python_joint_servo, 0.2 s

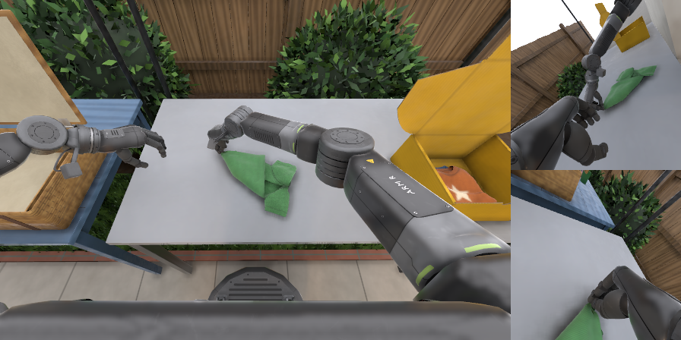R joints 71 -6 -93 43 76 -38 2, 572 135 36, 0 0 -100, 64 77 0, 0, tips 11 47 123, 21 48 125, 2 54 127, -13 50 122, -28 51 110. L joints 53 80 -65 108 116 -39 -48, 427 295 172, 14 -20 -97, -55 80 -24, 42, tips 15 -18 124, 21 -75 126, 4 -75 125, -12 -75 122, -27 -77 110. Torso joints 330. Base. Head 0 54. Camera 73 3 630, 57 0 -82, 0 -100 0
right.servo_j([1.234, -0.099, -1.630, 0.752, 1.324, -0.655, 0.027])
right.gripper.move(0.000)
right.move_thumb(0.011, 0.047, 0.123)
right.move_index(0.021, 0.048, 0.125)
right.move_middle(0.002, 0.054, 0.127)
right.move_ring(-0.013, 0.050, 0.122)
right.move_little(-0.028, 0.051, 0.110)
left.servo_j([0.929, 1.390, -1.128, 1.877, 2.024, -0.682, -0.842])
left.gripper.move(0.042)
left.move_thumb(0.015, -0.018, 0.124)
left.move_index(0.021, -0.075, 0.126)
left.move_middle(0.004, -0.075, 0.125)
left.move_ring(-0.012, -0.075, 0.122)
left.move_little(-0.027, -0.077, 0.110)
torso.move(0.330)
base.move(0.000, 0.000, 0.000)
head.move(0.001, 0.949)

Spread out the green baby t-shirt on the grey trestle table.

right.servo_j([1.235, -0.110, -1.622, 0.732, 1.334, -0.659, 0.010])
right.gripper.move(0.027)
right.move_thumb(0.016, 0.023, 0.125)
right.move_index(0.022, 0.072, 0.126)
right.move_middle(0.004, 0.071, 0.126)
right.move_ring(-0.013, 0.071, 0.122)
right.move_little(-0.029, 0.073, 0.110)
head.move(0.002, 0.948)
